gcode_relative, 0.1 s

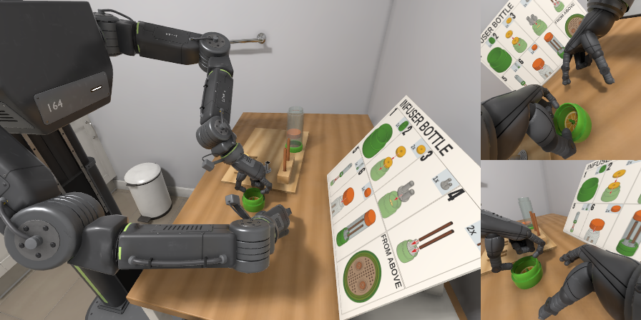R 550 -26 36, -43 57 -70, 80 60 0, 81, tips 13 -8 104, 20 86 105, 5 86 105, -8 34 55, -18 33 50. L 510 49 41, 0 0 -100, -100 3 0, 26, tips 13 -13 91, 13 -65 92, 5 -37 57, -9 -35 50, -19 -34 45. Base. Camera 621 -419 471, -24 80 -55, 97 23 -8

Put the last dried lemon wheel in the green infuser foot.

T2 G91 G1 X-0.8 Y2.3 Z9.1 A0.0 B0.0 C0.0 S33.5
T2 M100 (little) -0.1 0.0 1.1
